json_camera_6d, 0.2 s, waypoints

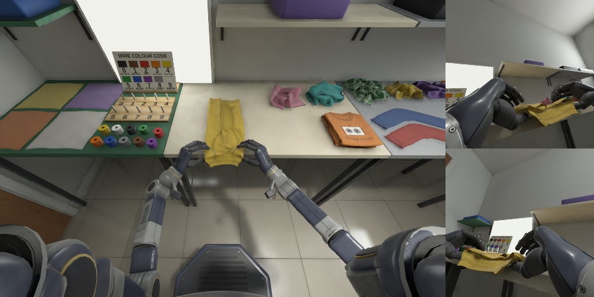R 73 10 673, -82 -24 52, 1 -91 -41, 21, tips 15 29 124, 21 65 125, 4 64 125, -12 64 122, -28 65 109. L -67 15 671, 82 -23 53, 0 91 41, 21, tips 15 -29 124, 21 -64 125, 4 -66 125, -13 -63 122, -28 -65 109. Base. Head 0 52. Camera 1325, 0 -61 -79
{"right": {"position": [0.073, 0.010, 0.673], "rotation": [-0.576, 0.332, -0.747, 0.005, -0.912, -0.409], "gripper": 0.021, "thumb": [0.015, 0.029, 0.124], "index": [0.021, 0.065, 0.125], "middle": [0.004, 0.064, 0.125], "ring": [-0.012, 0.064, 0.122], "little": [-0.028, 0.065, 0.109]}, "left": {"position": [-0.067, 0.015, 0.671], "rotation": [0.575, 0.334, -0.747, -0.002, 0.913, 0.407], "gripper": 0.021, "thumb": [0.015, -0.029, 0.124], "index": [0.021, -0.064, 0.125], "middle": [0.004, -0.066, 0.125], "ring": [-0.013, -0.063, 0.122], "little": [-0.028, -0.065, 0.109]}, "base": [0.000, 0.000, 0.000], "head": [0.002, 0.909]}

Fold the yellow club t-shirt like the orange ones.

{"right": {"position": [0.073, 0.012, 0.674], "rotation": [-0.577, 0.332, -0.747, 0.005, -0.913, -0.409], "gripper": 0.014, "thumb": [0.015, 0.032, 0.124], "index": [0.021, 0.062, 0.125], "middle": [0.004, 0.060, 0.125], "ring": [-0.012, 0.060, 0.122], "little": [-0.028, 0.062, 0.109]}, "left": {"position": [-0.067, 0.017, 0.672], "rotation": [0.575, 0.334, -0.747, -0.002, 0.914, 0.407], "gripper": 0.014, "thumb": [0.015, -0.032, 0.124], "index": [0.021, -0.060, 0.126], "middle": [0.004, -0.061, 0.125], "ring": [-0.013, -0.060, 0.122], "little": [-0.027, -0.062, 0.109]}, "base": [0.000, 0.000, 0.000], "head": [0.002, 0.909]}
